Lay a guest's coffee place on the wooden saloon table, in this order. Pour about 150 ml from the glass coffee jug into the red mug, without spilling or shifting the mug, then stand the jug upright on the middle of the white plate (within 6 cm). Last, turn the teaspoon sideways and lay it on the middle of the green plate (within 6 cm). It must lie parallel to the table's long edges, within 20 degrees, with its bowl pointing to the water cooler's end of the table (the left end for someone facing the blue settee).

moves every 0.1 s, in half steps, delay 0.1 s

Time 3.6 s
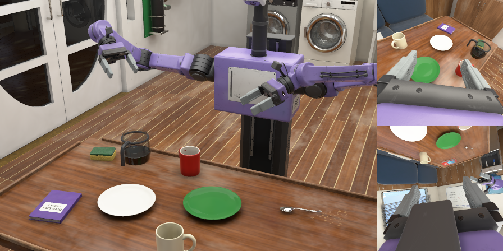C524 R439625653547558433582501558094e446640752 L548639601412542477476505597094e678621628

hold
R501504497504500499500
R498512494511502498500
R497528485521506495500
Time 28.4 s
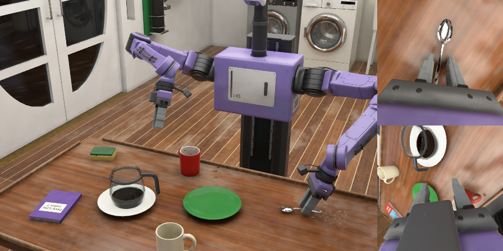C524 R470667622482588457476539589050e445616722 L595719567461592502503499600028e672633617

hold
hold
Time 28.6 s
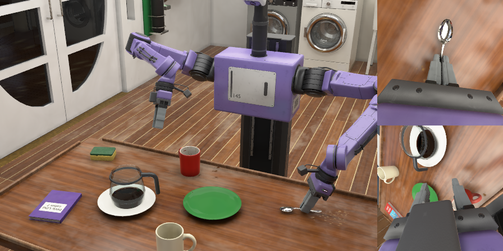C524 R470667622482588457476539589050e445616722 L595719567461592502503499600006e672633617

L501498502
L501490502
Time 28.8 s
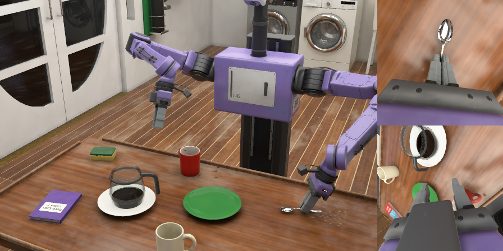C524 R470667622482588457476539589050e445616722 L595719567461592502503499600006e672633617

L500476500
L500460500
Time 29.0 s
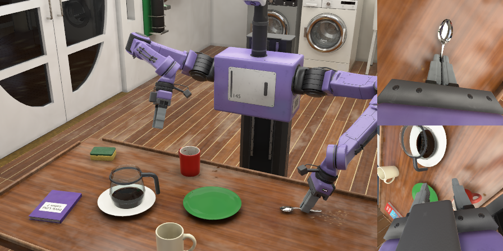C524 R470667622482588457476539589050e445616722 L595718567461592502503499600006e672632618

L499454498
L500456500
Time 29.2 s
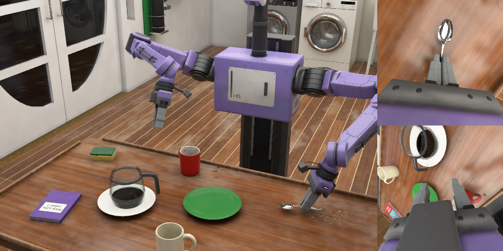C524 R470667622482588457476539589050e445616722 L595715567461592502503499600006e673632619

L500468500
hold
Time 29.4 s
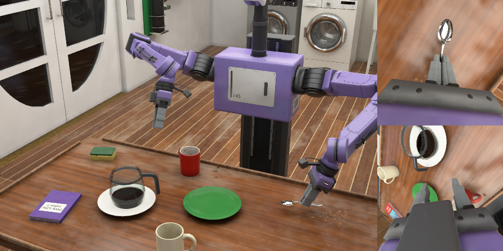C524 R470667622482588457476539589050e445616722 L595712567461592502503499600006e674631619

hold
hold
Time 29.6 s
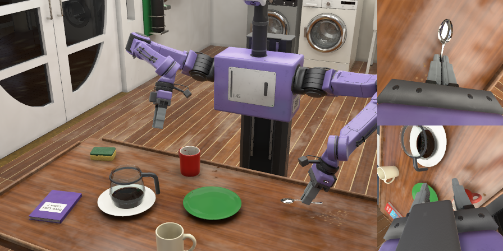C524 R470667622482588457476539589050e445616722 L595711567461592502503499600006e674631620

hold
L493498500502494499500
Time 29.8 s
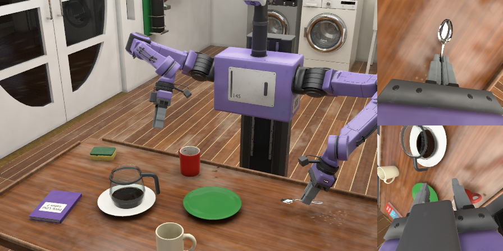C524 R470667622482588457476539589050e445616722 L595711567461592502503499600006e674631620

L484496501503486501500
L469492501503472501500
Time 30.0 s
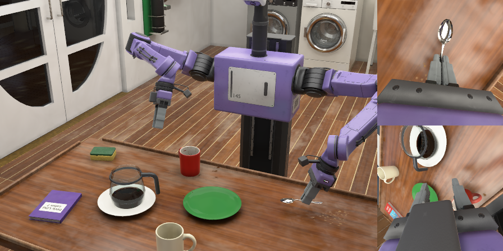C524 R470667622482588457476539589050e445616722 L594710567461592502500498600006e673631619

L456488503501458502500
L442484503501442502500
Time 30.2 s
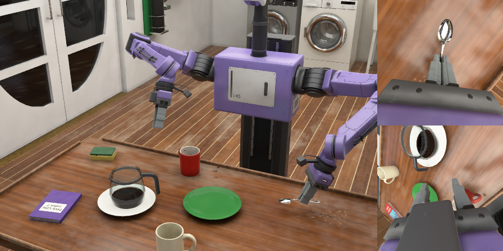C524 R470667622482588457476539589050e445616722 L592710567461592500494497600006e673631619

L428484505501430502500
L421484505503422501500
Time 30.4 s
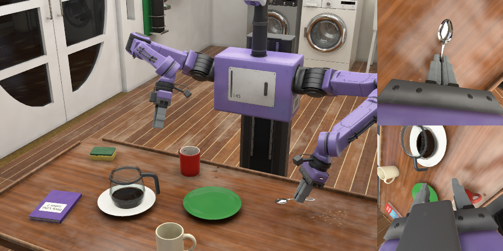C524 R471667622482588457476539589050e445616722 L586709567462592493474497597006e671628618

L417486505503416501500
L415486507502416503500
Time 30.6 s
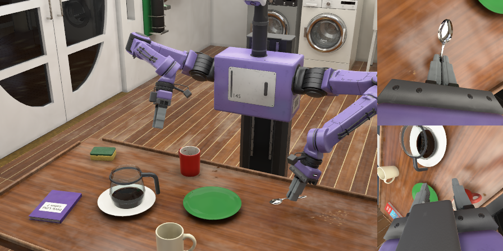C524 R470667622482588457476539589050e445616722 L582708568464592487459497591005e669627617

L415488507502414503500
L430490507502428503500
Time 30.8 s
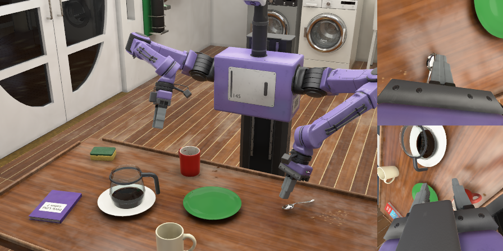C524 R470667622482588457476539589050e445616722 L575707568467592480440496580000e664623614

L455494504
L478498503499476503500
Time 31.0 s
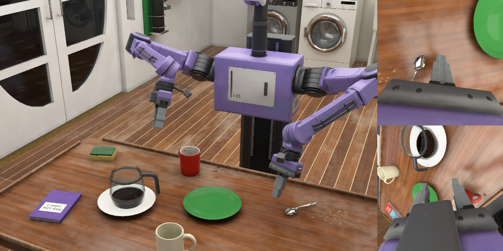C524 R470667622482588457476539589050e445616722 L570706569471592474426495567000e657619611

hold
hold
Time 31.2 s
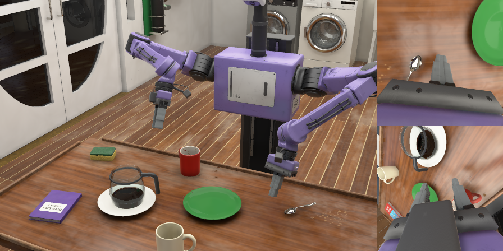C524 R470667622482588457476539589050e445616722 L568706569472592472422495562000e654618610

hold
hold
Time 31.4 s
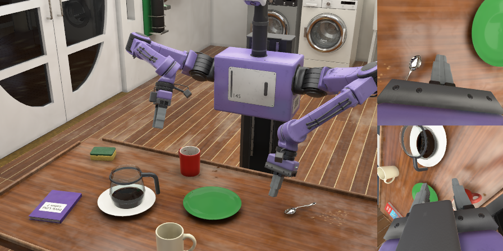C524 R471667622482588457476539589050e445616722 L568706569472592472422495562000e654618610

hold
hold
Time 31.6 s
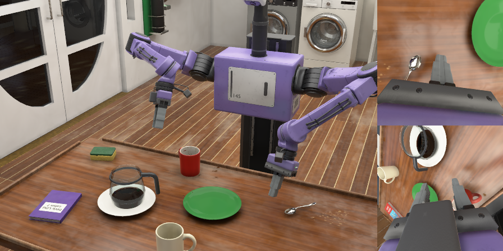C524 R470667622482588457476539589050e445616722 L568706569472592472422495562000e654618610

L511498502500504500536
L524498503499508498500
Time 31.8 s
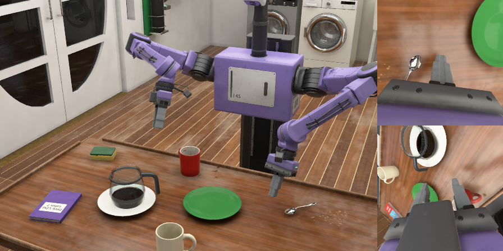C524 R470667622482588457476539589050e445616722 L568706569472592472422495562017e654618610

L547498505499518498500
L570500508499526498500
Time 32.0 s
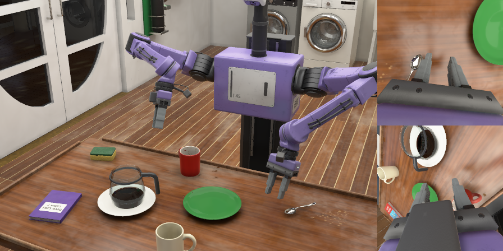C524 R470667622482588457476539589050e445616722 L571706569471592473424495565036e657618611

L596506510498536497500
L611514514498540497500
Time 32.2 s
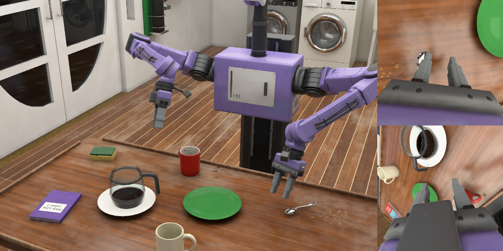C524 R470668622482588457476539589050e445616722 L575706569470592474428496569036e660619613

L607524515498540497500
L594530514499536498500
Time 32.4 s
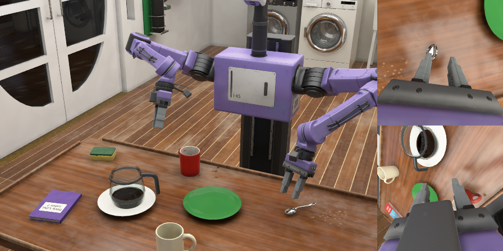C524 R470667622482588457476539589050e445616722 L584707570468592476435497576036e668623617

L568530512499528498500
L547528509499520498500
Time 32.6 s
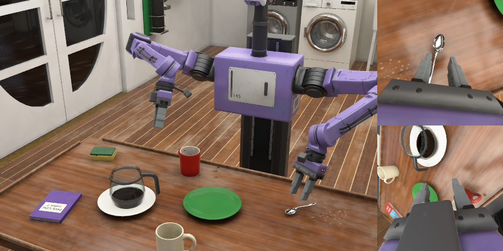C524 R471667622482588457476539589050e445616722 L592709571466592480444498583036e678631624

hold
L514510503
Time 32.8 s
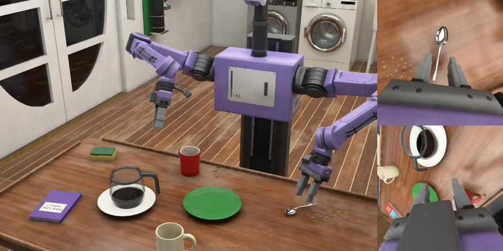C524 R470667622482588457476539589050e445616722 L595711572465592481448498585036e680633626

L506504501
hold
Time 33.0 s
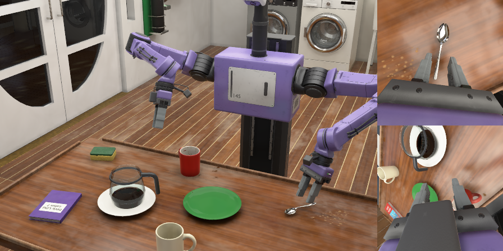C524 R470667622482588457476539589050e445616722 L596712572466592481449498586036e681634627

hold
hold
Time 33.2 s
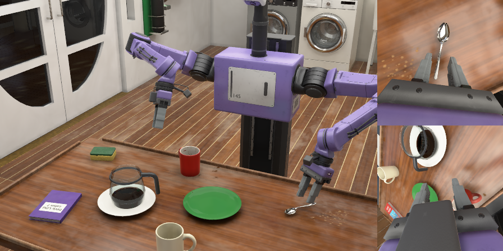C524 R470667622482588457476539589050e445616722 L596712572466592481449498586036e681634627

L499506498502500499492
L496512498503500498500
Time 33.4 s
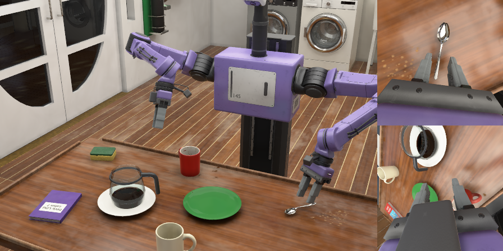C524 R470667622482588457476539589050e445616722 L596712572466592481449498586028e681634627

L496522498504500495500
L496530498503500493500
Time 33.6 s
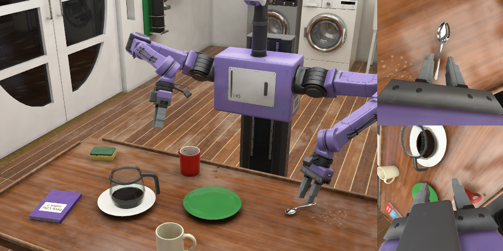C524 R470667622482588457476539589050e445616722 L596713572466592482448498586028e680633626

L494534499503498493500
L496534498
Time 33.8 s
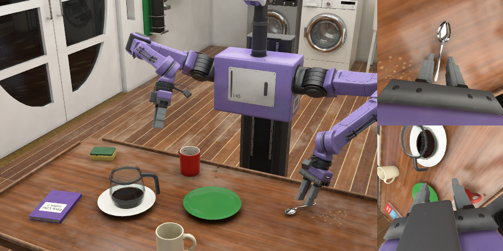C524 R470667622482588457476539589050e445616722 L595715572468593483448498586028e678631624

L497526499502500496500
L497518499502500499500
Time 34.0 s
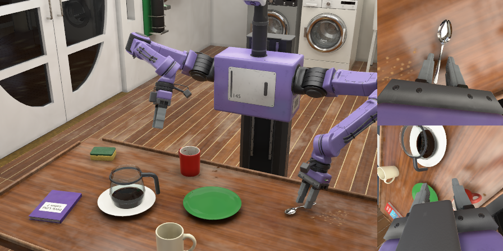C524 R470667622482588457476539589050e445616722 L595718572470594483448498585028e676630622

L500510500
hold
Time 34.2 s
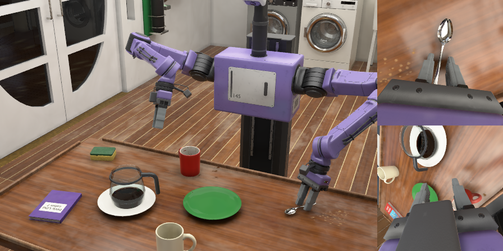C524 R470667622482588457476539589050e445616722 L595719572470594484448498585028e675630621

L500504500
L500504500500500500472
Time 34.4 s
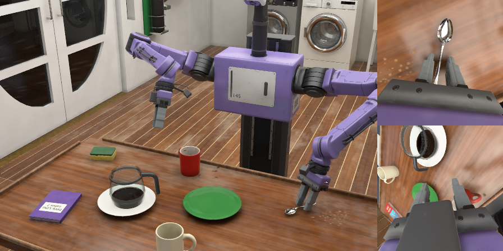C524 R470667623482588457476539589050e445616722 L595719572470594483448498585028e674630621

hold
hold
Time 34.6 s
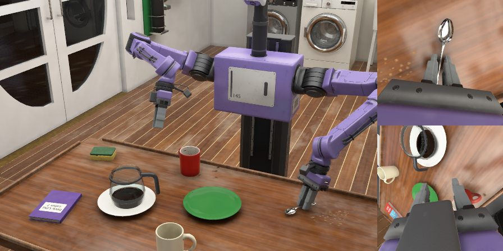C524 R471667622482588457476539589050e445616722 L595719571470594483448499585006e674629621

hold
hold
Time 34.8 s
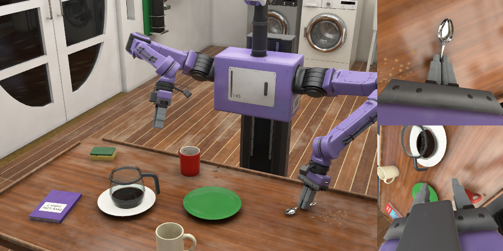C524 R470667622482588457476539589050e445616722 L595719571470594483448499585006e674629621

L500496500
L500486500
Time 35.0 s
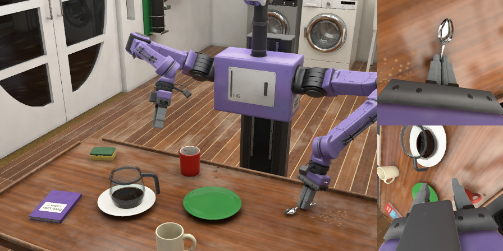C524 R470667622482588457476539589050e445616722 L595719572470594483448499585006e674629621

L500470500
L500456500
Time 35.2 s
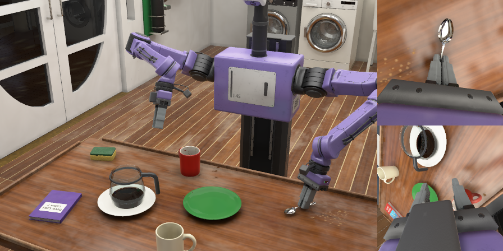C524 R470667622482588457476539589050e445616722 L595718571470594484448498585006e675629621

L501454502
L500460500
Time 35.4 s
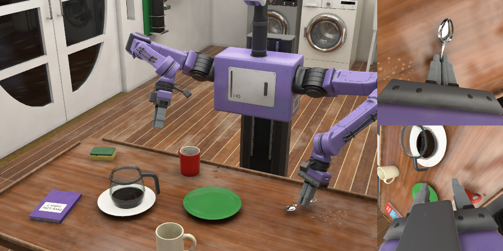C524 R470667622482588457476539589050e445616722 L595714572470594483448498585006e676629623

L500474500
hold
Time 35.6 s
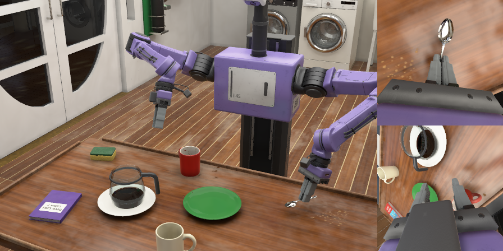C524 R470667622482588457476539589050e445616722 L595712572470594483448498585006e677629623

hold
hold
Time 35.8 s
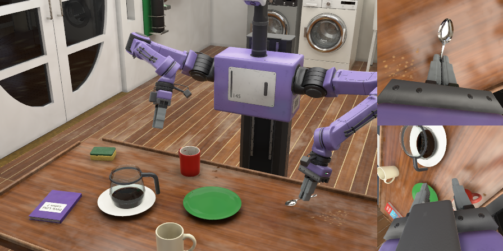C524 R470667622482588457476539589050e445616722 L595711572470594484448498585006e677629623

hold
L493498500500494500500
